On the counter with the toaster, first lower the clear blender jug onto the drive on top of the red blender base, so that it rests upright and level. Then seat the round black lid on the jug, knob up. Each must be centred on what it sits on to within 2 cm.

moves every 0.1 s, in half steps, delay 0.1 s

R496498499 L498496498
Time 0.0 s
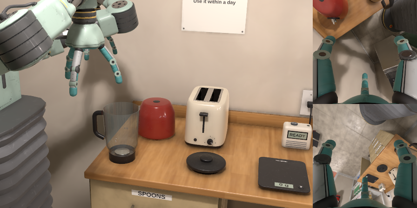C521 R457579499500600500524500597142t500418647i571541647m429541647e437539435 L439597654500600500475500403142t500582647i571459647m429459647e471552594

L501500490500502500500
L507506479500504500500
L519516459500508500500
L529524442500512500500
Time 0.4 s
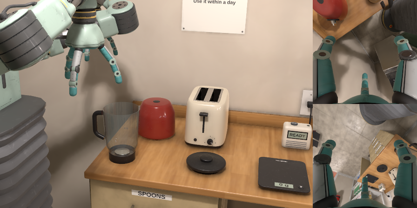C521 R457579500500600500524500597142t500418647i571541647m429541647e437539435 L441598652500600500474500403142t500582647i571459647m429459647e472552593

L539532427500520500500
L544538414500526500500
L547540407500532500500
L549542405500534498500
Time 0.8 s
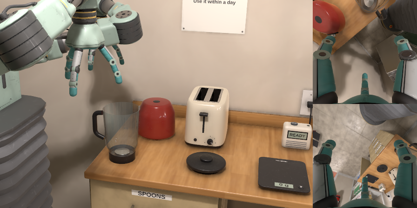C521 R457579499500600500524500597142t500418647i571541647m429541647e437539435 L448605639500600500462500408142t500582647i571459647m429459647e476558579

L549542407498534498500
L549542407498534500500
L549542407500532500500
L549542405500530500500e479548384
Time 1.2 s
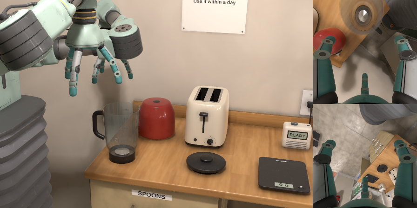C521 R457579499500600500524500597142t500418647i571541647m429541647e437539435 L458613622500600500442500418142t500582647i571459647m429459647e476565559

R498498498 L547540409500524500500
L542534420498518498500
L532528435498510498500
L522520453
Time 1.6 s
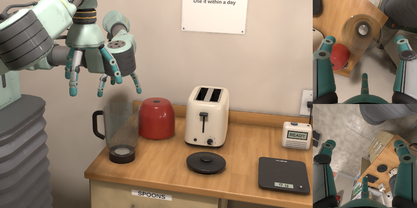C521 R457579499500600500525500597142t500418647i571541647m429541647e437539435 L467621606500600500431500427142t500582647i571459647m429459647e472574540

L513512472500502500500
L506504487
hold
hold
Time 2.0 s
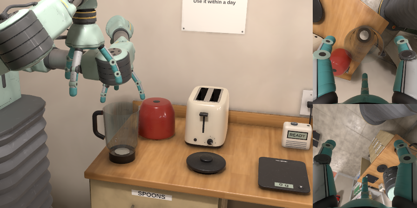C521 R457579499500600500524500597142t500418647i571541647m429541647e437539435 L470623601500600500430500428142t500582647i571459647m429459647e470578533

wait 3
L496494500
L494494501
hold
L496496499
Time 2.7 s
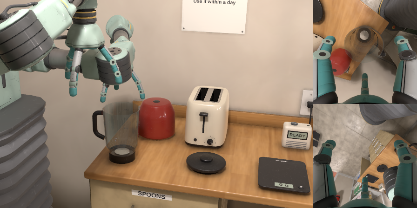C521 R457579499500600500524500597142t500418647i571541647m429541647e437539435 L469623601500600500430500428142t500582647i571459647m429459647e470578533

hold
hold
L499512504
L499530508
L500552512
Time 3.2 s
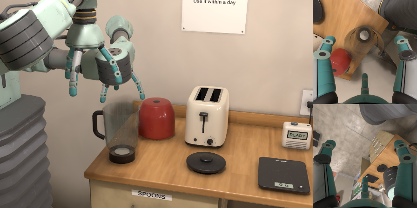C521 R457579499500600500524500597142t500418647i571541647m429541647e437539435 L469624602500600500430500428142t500582647i571459647m429459647e470578533

L501562512500500498500
L499560508
L499548504
L496534500
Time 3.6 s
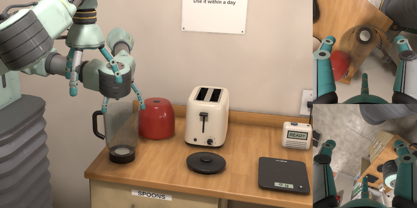C521 R457579499500600500524500597142t500418647i571541647m429541647e437539435 L470635604500600500430500428142t500582647i571459647m429459647e470589535

L496526499
L496516499
hold
hold
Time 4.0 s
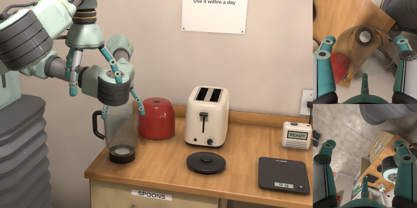C521 R457579499500600500524500597142t500418647i571541647m429541647e437539435 L470640604500600500430500428142t500582647i571459647m429459647e469595536

hold
Lt500496500i496502500m504502500
Lt500495500
Lt500495500i496502500m504502500
Lt500496500i496502500m504502500
Lt500497500i496503500m504502500
Lt500502500i501500500m504502500
Li501500500m504502500
Lt500487503i482511504m516510503
Lt500470503i462522502m535521501
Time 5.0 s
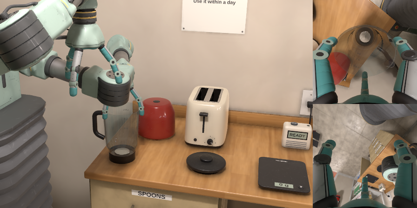C521 R457579499500600500524500597142t500418647i571541647m429541647e437539435 L470640604500600500430500428136t500578647i567461646m437463647e469595536

Lt500458501i447531496m550529495
L498494498m550529495
L498478498
L498458500t500462501e508458497
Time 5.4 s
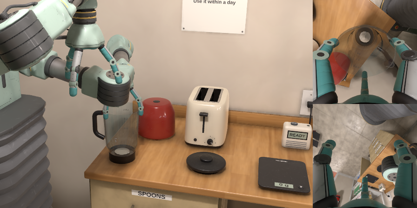C521 R457579499500600500524500597142t500418647i571541647m429541647e437539435 L470640604500600500430500428129t500573647i563462647m439463647e469595535

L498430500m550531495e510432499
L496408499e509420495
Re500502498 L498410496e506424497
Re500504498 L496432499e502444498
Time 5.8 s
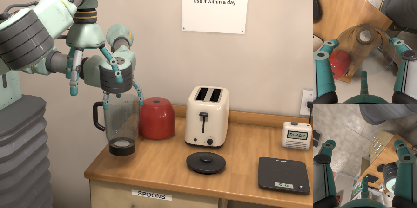C521 R457579500500600500524500597142t500418647i571541647m429541647e437539435 L470628604501600500430501428128t500574647i561460647m441462647e470585535

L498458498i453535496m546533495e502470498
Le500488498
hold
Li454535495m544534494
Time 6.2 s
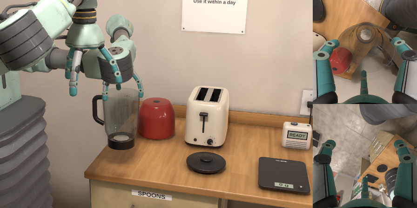C521 R457579499500600500525500597142t500418647i571541647m429541647e437539435 L470622604501600500430500428129t500576647i561460647m442462648e471578535

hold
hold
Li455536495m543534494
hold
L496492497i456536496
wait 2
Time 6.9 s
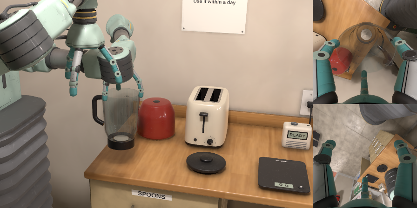C521 R457579500500600500524500597142t500418647i571541647m429541647e437539435 L470623603501600500430500428129t500576647i561461647m442463648e471577535

hold
Lt500458502i457536496m542534495
hold
hold
Li458536496m541534495
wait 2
L501482506i459536496m540534495
L506466517
L516444532
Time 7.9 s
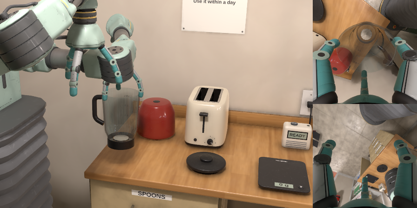C521 R457579499500600500524500597142t500418647i571541647m429541647e437539435 L470622604501600500430500428129t500577646i561462647m442464648e471577535

L522428544502500500500i460536496m539534495
L529414553e512436549
L532404561e509428557
L535402566504500500500t500456502i461536497e506426566
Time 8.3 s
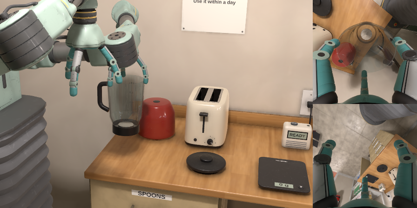C521 R457579500500600500524500597142t500418647i571541647m429541647e437539435 L475610612501600501430501428129t500577646i561462647m442464648e473568543

L537406572e503432570
L540414580504500500500i462536497m538535495e504446580
L545428585504500500500e503458590
L550448594e504480598
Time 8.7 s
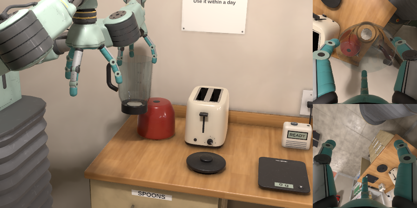C521 R457579499500600500524500597142t500418647i571541647m429541647e437539435 L483594626500600502430502428129t500577646i561463647m442464648e474555556

L555468598504500498500e506500608
L555488602504500498500i463536497m537535495e504518614
L553504600504500498500e498524613
L548516593e494532612
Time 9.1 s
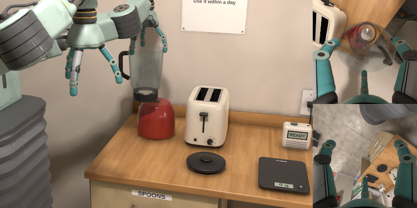C521 R457579500500600500524500597142t500418647i571541647m429541647e437539435 L493590645501600504430503428129t500577646i562463647m442464648e474552576

L542518581m536535496e486532600
L532516562e487528586
L524512543i464537498m535535496e486522564
L511504521e490514535
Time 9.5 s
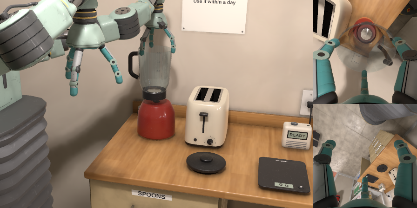C521 R457579500500600500524500597142t500418647i571541647m429541647e437539435 L501594660501600505430504428129t500578646i562463647m442464648e473557595

Le494508517
hold
L496490497i465536498m534535496
hold
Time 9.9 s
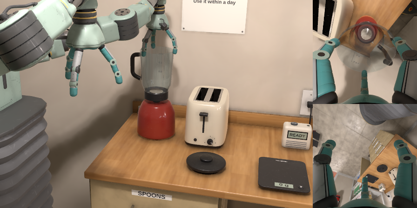C521 R457579499500600500524500597142t500418647i571541647m429541647e437540435 L503595662501600505430505428129t500578646i562463647m442465648e472559599

hold
Lt500455502i466536498m533536496
hold
L496496497
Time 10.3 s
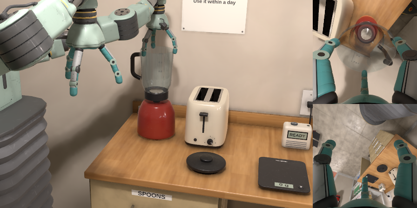C521 R457579500500600500524500597142t500418647i571541647m429541647e437539435 L503595662501600505430505428129t500578646i562463647m442465648e472558599

L496506497
L496512499t499454502i467537498m532536496
L496514499
L496512499
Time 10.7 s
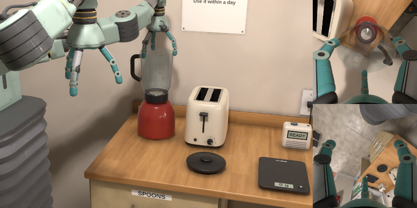C521 R457579499500600500524500597142t500418647i571541647m429541647e437539435 L503598662501600505430505428129t500578646i562463647m442465648e472560599

L496510499
L496504499i468537498m531536496
L496500497
hold
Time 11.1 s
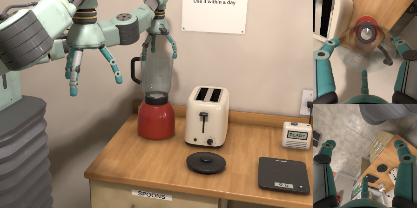C521 R457579499500600500524500597142t500418647i571541647m429541647e437539435 L503600662502600505430505428129t500578646i562464647m442465648e473563599

hold
Li469537498m530537496
hold
L496502499t500474504i482521502m517521501
Lt500498501i498502501m502502501
Lt500501500i501499500m499499500
Lt500502500i502499500m498499500
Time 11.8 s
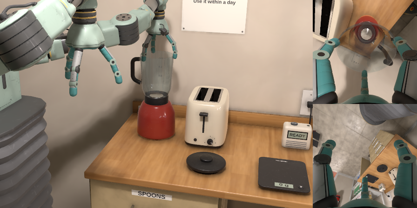C521 R457579499500600500524500597142t500418647i571541647m429541647e437539435 L503601662502600505430505428130t500579646i562463647m441465648e473563599

Lt500502500i503499500m497499500
Lt500505500i505498500m492497500
Lt500503500i506497500m491496499
Lt500500501i504498500
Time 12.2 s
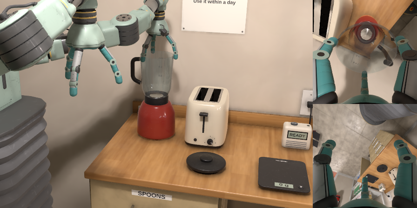C521 R457579500500600500524500597142t500418647i571541647m429541647e437539435 L503601662501600505430504428140t500584645i567461647m437462648e473563599

Lt500497501
Lm498499500
L496488499
L496476499m499500500
L496458499
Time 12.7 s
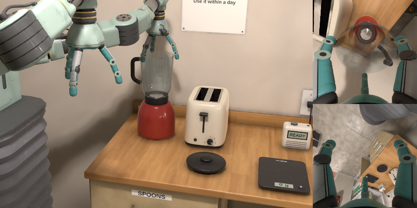C521 R457579499500600500524500597142t500418647i571541647m429541647e437539435 L503601662501600505430504428142t500583646i571459647m429459647e473563599

L498442496
L498436496
L496442497
L496458499
